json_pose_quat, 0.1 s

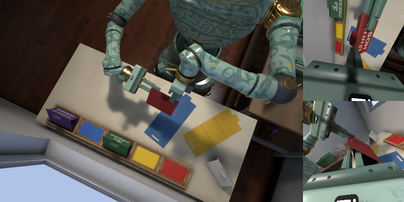R 517 -73 202, 9 100 -1, 93 -9 -34, 11. L 529 3 237, 46 -4 -89, -89 8 -46, 1. Base. Camera 750 9 1062, -21 -9 -97, -41 91 0
{"right": {"position": [0.517, -0.073, 0.202], "rotation": [0.557, -0.602, -0.380, -0.428], "gripper": 0.011}, "left": {"position": [0.529, 0.003, 0.237], "rotation": [0.159, -0.656, 0.717, -0.174], "gripper": 0.001}, "base": [0.000, 0.000, 0.000]}

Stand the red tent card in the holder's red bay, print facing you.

{"right": {"position": [0.518, -0.076, 0.202], "rotation": [0.557, -0.599, -0.382, -0.431], "gripper": 0.012}, "left": {"position": [0.528, 0.003, 0.237], "rotation": [0.162, -0.654, 0.719, -0.172], "gripper": 0.000}}
